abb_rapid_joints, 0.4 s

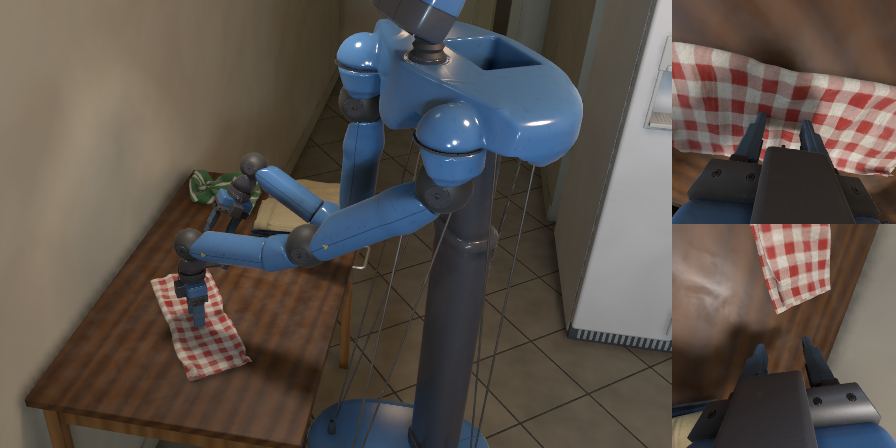R joints 44 -4 121 21 -94 -129, 414 -430 897, 50 0 -87, 87 0 50, 50. L joints -41 46 36 0 -82 45, 528 -180 820, 0 0 -100, 6 -100 0, 50. Torso joints 682. Base. Camera 721 1301 2041, -30 -79 -54, -94 34 3
T_ROB_R: MoveAbsJ [44.1,-4.5,121.0,20.7,-93.8,-128.7], vmax, fine, tool0;
T_ROB_R: g_MoveTo 50.4;
T_ROB_L: MoveAbsJ [-41.4,46.3,36.0,0.2,-82.3,44.8], vmax, fine, tool0;
T_ROB_L: g_MoveTo 49.6;
Set_torso [682.4];
Set_base [0.0,0.0,0.0];

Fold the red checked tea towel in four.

T_ROB_L: MoveAbsJ [-41.5,46.8,34.3,0.2,-81.0,44.9], vmax, fine, tool0;
Set_base [-0.1,0.1,0.0];
